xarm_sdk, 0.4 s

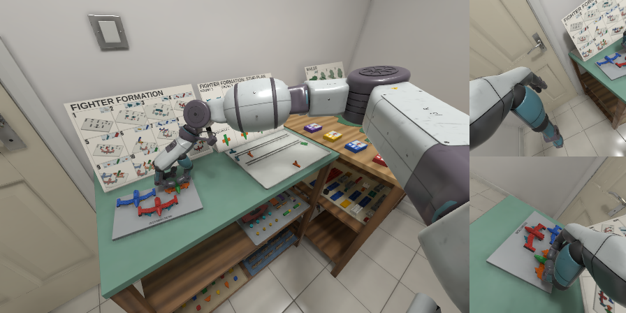R 719 -123 22, 0 1 -100, 15 99 1, 0, tips 25 47 132, 28 70 133, 9 54 89. L 541 345 244, 0 0 -100, -100 0 0, 119, tips 22 14 152, 30 -130 154, 6 -130 154. Base. Head -34 36. Camera 249 -49 450, 68 -45 -58, -55 -83 0
right.set_servo_cartesian([719.5, -123.2, 21.9, 179.7, -0.3, 171.5])
right.set_gripper_position(0)
right.move_thumb(24.7, 46.5, 131.5)
right.move_index(27.5, 69.8, 133.3)
right.move_middle(8.8, 54.4, 88.9)
left.set_servo_cartesian([540.6, 345.5, 243.8, 180.0, 0.0, -90.0])
left.set_gripper_position(850)
left.move_thumb(21.6, 13.6, 151.9)
left.move_index(29.9, -129.6, 153.6)
left.move_middle(5.8, -130.1, 154.5)
base.move(0.0, 0.0, 0.0)
head.move(-33.6, 35.7)

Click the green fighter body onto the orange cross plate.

right.set_servo_cartesian([718.7, -123.2, 18.4, 180.1, 0.0, 171.5])
right.move_thumb(24.5, 50.2, 133.0)
right.move_index(27.7, 67.2, 134.9)
right.move_middle(8.5, 54.7, 92.7)
left.set_servo_cartesian([540.7, 345.4, 243.9, 180.0, -0.1, -90.0])
base.move(0.0, 0.2, 0.0)
head.move(-33.5, 35.7)
